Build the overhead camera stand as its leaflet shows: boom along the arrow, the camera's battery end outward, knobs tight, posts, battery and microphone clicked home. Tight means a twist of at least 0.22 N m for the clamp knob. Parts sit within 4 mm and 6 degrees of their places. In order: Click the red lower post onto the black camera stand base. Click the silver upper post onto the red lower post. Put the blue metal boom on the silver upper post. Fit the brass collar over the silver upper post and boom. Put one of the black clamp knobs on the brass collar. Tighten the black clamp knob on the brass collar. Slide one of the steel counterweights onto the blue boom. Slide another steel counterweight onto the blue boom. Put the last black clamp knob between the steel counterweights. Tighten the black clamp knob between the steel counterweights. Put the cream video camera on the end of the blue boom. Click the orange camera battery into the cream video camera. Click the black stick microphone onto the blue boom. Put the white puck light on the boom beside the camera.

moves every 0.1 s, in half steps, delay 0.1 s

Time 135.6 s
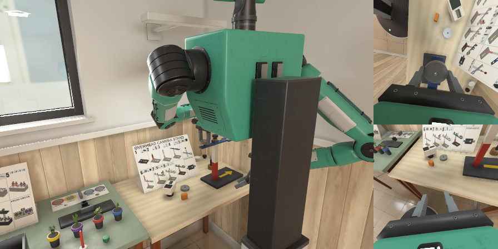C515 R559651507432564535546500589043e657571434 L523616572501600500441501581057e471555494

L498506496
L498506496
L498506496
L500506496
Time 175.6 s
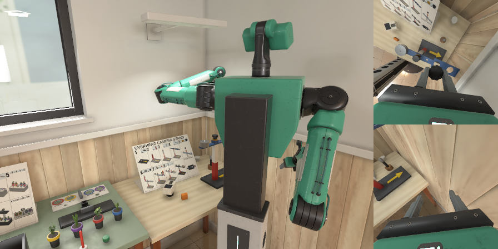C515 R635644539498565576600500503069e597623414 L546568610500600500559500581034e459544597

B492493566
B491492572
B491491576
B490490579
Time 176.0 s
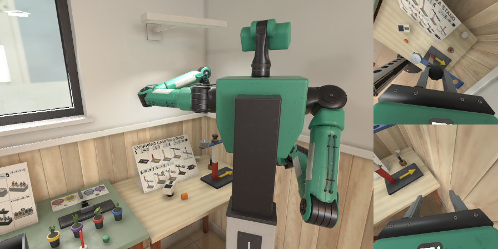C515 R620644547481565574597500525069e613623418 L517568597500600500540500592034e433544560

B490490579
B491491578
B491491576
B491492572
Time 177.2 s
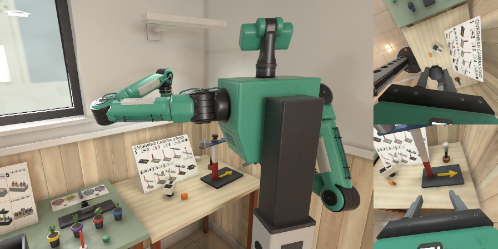C515 R582644553447565555572500569069e638623435 L469568546500600500490500599034e413544478

hold
hold
hold
hold
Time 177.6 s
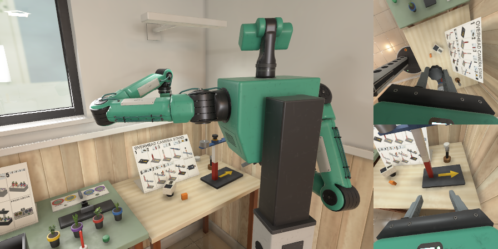C515 R582644553447565555572500569069e638623436 L468568545500600500489500599034e413544477

hold
hold
L524514508e504492516
Re498500501 L549530518e507496537
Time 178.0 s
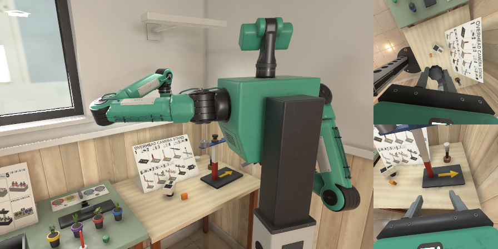C515 R582644553447565555572500569069e638623436 L468568545500600500489500599034e413544477

L570544527e512512559
Re498506501 L582554532e520526575
L586558537
L585558540
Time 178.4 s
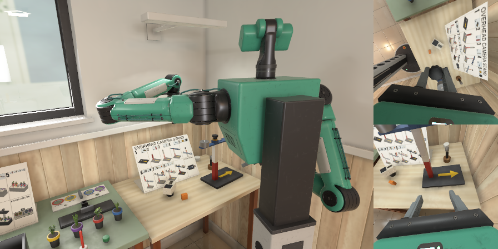C515 R582643553447565555572500569069e638623436 L484579552499600500489500599034e418548494

L581556544
L580554551
L584550549
L588548545
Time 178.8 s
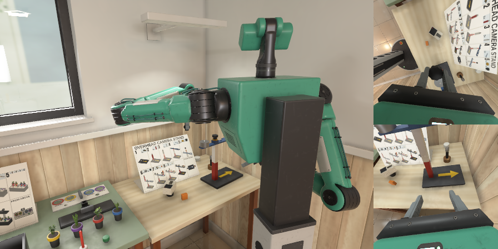C515 R582644553447565555572500569069e638623435 L499591561499600500489500599034e425554508

L590548540
L588546536e559528567
L569540525e548520550
L547532517
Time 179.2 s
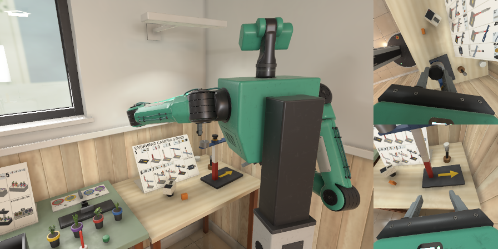C515 R582644553447565555572500569069e638623435 L520603571499600500489500599034e440561527

L522518507
hold
hold
L501498497
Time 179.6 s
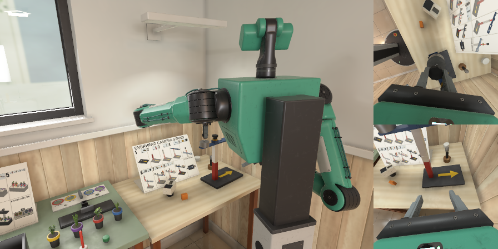C515 R582644553447565555572500569069e638623435 L524606572499600500489500599034e442563528

hold
hold
L499498498
hold
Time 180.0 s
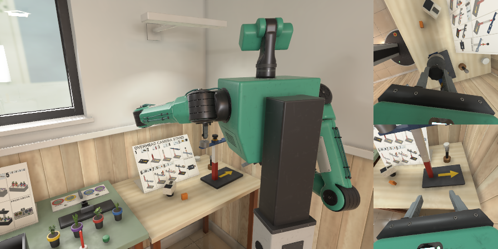C515 R582644553447565555572500569069e638623435 L524606572499600500489500599034e442563528

hold
L501500497
hold
L501498497
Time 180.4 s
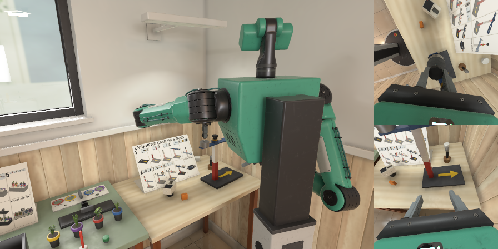C515 R582644553447565555572500569069e638623435 L523606572499600500489500599034e442563528

L499502498
L499512498
L499514498
L500506500501500497500
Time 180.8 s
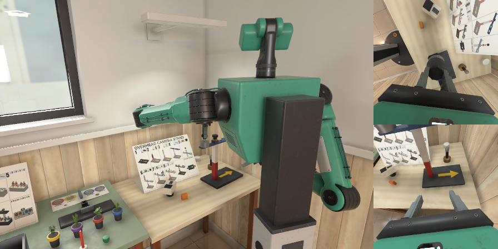C515 R582644553447565555572500569069e638623435 L523608572499600500489500599034e442564528

hold
L501498497500500500500
hold
L504498498
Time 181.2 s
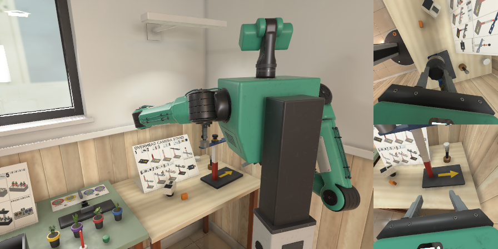C515 R582644553447565555572500569069e638623435 L523609572500600500489500599034e441564527

L504500498501500502500
L504502498
L504504498
L501506497
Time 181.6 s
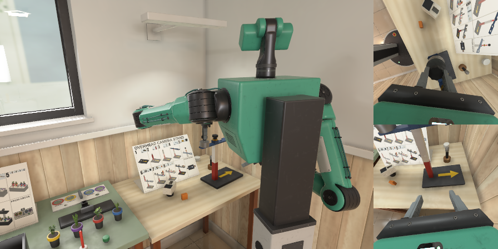C515 R582644553447565555572500569069e638623435 L523609572499600500489499599034e442565527

L501506497
L501498497
hold
hold
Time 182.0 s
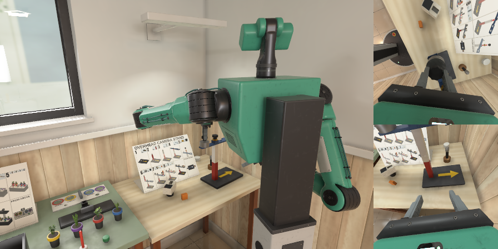C515 R582644553447565555572500569069e638623435 L523610572499600501489499599034e442565527

hold
hold
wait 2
L502500499500508500500
L502500499498544501500
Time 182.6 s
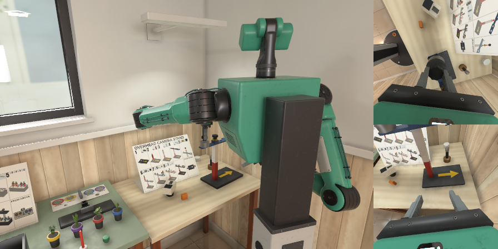C515 R582644553447565555572500569069e638623435 L523610572500600501489499599034e442565527

L502500499498582501500
L502500499500600500500
L503498496500602500500
L501496497500602500500
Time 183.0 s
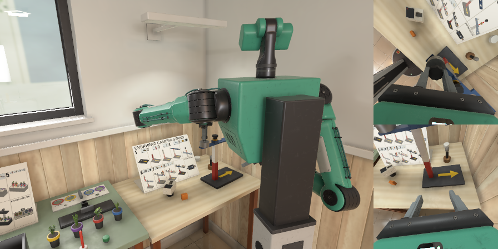C515 R582644553447565555572500569069e638623435 L523610572499600500548500588034e441562528

L503496496498602501500
L503496496498604501500
L503496496498604501500e498476505
L504496498498604501500
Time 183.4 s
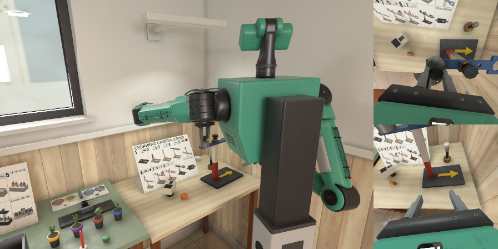C515 R582644553447565555572500569069e638623435 L523610572500600501596500529034e440559528

L504496498499604503500
L504496498499604503500
L504496498499602503500
L504496498499602503500
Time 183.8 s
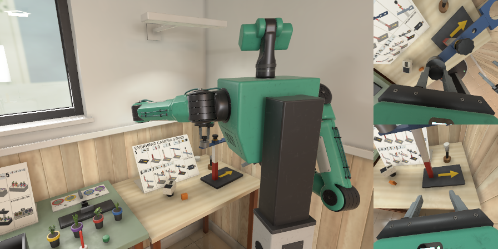C515 R582644553447565555572500569069e638623435 L523610572500600501593500463034e440556528

L504496498499604503500
L505496497501604502500
L505496497500604500500
L505496497500604500500e503482505
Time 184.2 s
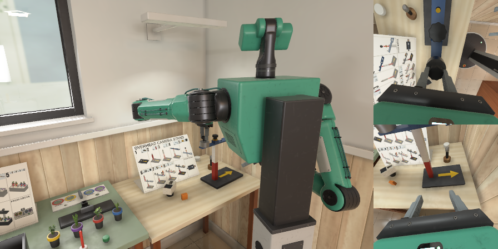C515 R582644553447565555572500569069e638623435 L523610572499600500532500405034e440554529

L505496497500604500500
L505496497500604500500
L505496497500604500500
L505496497498604501500
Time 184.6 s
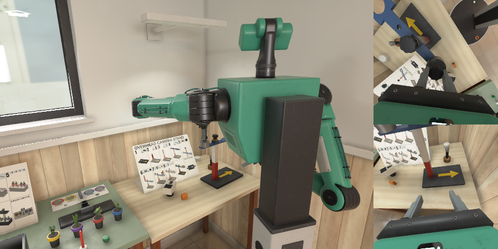C515 R582644553447565555572500569069e638623435 L523610572499600500465500406034e440551529

L504496495498604501500
L504496495498604501500
L504496495498604501500
L504496495498602501500e503482505
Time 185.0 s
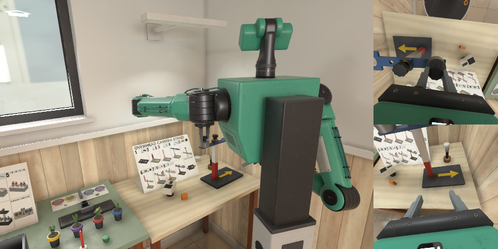C515 R582644553447565555572500569069e638623435 L523610573500600501406500467034e440549529

L504496495498604501500
L504496495498604501500
L504496495498596501500
L503496496499560503500
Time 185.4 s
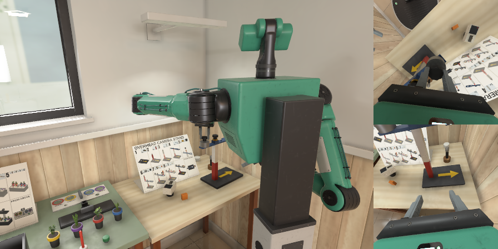C515 R582644553447565555572500569069e638623435 L523610573500600501409500542034e440547530

L503496496499522503500
hold
hold
L503496496501456502512
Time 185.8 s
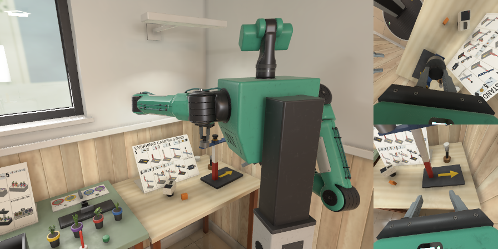C515 R582644553447565555572500569069e638623435 L523610572500600500418500558034e440546530

L503496496501410502500
L503498496500394500500
L501500497500394500500
L500498500501392502500
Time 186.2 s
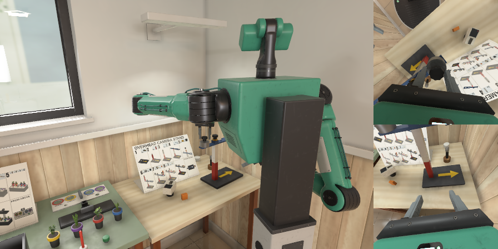C515 R582644553447565555572500569069e638623435 L523610572500600500400500499046e440549530

L502498499503392501500e500504500
L501500497502394499500
L501498497502394499500
L501498497502394499500
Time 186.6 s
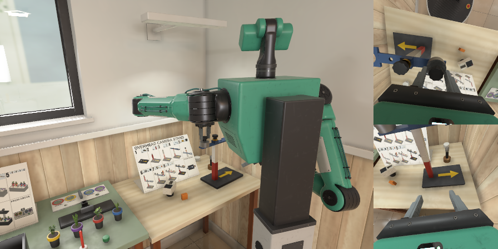C515 R582644553447565555572500569069e638623435 L523610572499600500431500428046e440550530

L502498499500394500500
L502498499500392500500
L502498499502392499500
L501498497503394501500e499506498
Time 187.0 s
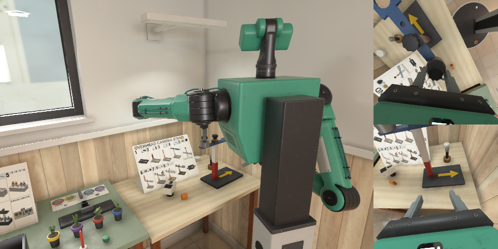C515 R582644553447565555572500569069e638623435 L523610572499600500494500400046e440553529

L501498497501394502500
L503498496500394500500
L502500499502394499500
L502500499503394501500
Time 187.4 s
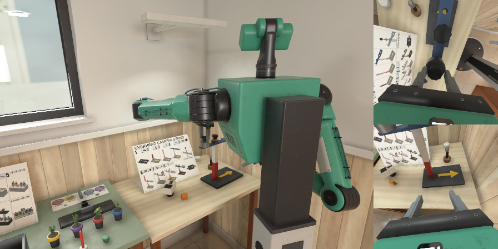C515 R582644553447565555572500569069e638623435 L523610572499600500575500433046e440556529

L501498497503394501500
L503498496502394499500e504510500
L501498497502392499500
L502498499500392500500
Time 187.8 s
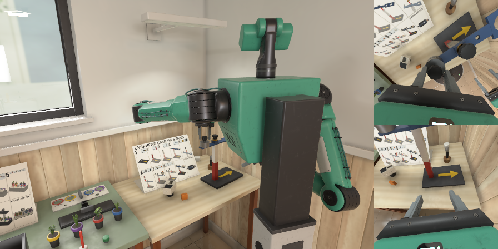C515 R582644553447565555572500569069e638623435 L523610572499600500600501507046e441558528

L502498499500394500500
L502498499501394502500
L501498497503394501500
L501500497502394499500e501510497
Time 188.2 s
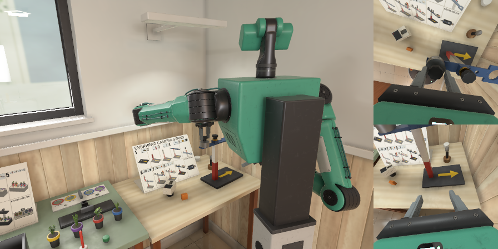C515 R582644553447565555572500569069e638623435 L523610572499600500571501570046e441561528

L501500497502408499460
L502498499500482500460
L502498499498562501463
L501498497498600501500
